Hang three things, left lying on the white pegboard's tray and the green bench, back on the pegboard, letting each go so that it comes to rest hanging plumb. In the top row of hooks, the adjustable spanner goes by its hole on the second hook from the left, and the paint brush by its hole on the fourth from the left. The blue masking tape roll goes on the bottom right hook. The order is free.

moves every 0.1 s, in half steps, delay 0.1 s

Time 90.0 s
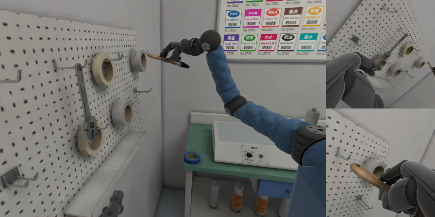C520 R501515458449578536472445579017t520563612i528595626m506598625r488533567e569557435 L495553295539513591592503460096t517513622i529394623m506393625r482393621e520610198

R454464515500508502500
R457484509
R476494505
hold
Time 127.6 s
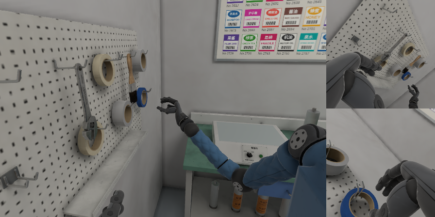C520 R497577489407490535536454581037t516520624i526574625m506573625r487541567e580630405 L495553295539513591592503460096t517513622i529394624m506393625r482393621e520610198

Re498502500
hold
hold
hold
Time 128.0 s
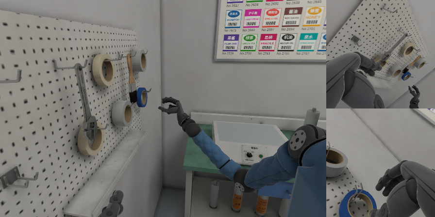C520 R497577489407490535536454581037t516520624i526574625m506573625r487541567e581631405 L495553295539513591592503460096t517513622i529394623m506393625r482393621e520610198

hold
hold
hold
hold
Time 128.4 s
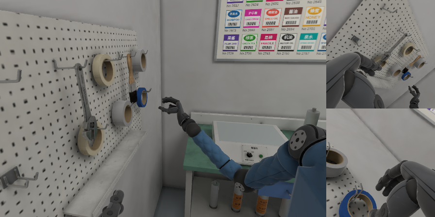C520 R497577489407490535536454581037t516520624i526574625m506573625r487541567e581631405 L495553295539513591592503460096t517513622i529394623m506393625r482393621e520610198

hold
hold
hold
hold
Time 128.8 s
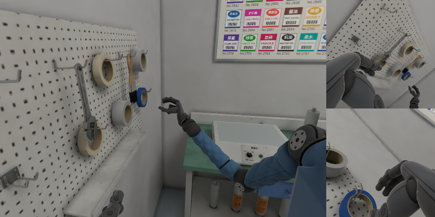C520 R497577489407490535536454581037t516520624i526574625m506573625r487541567e581631405 L495553295539513591592503460096t517513622i529394624m506393625r482393621e520610198

done
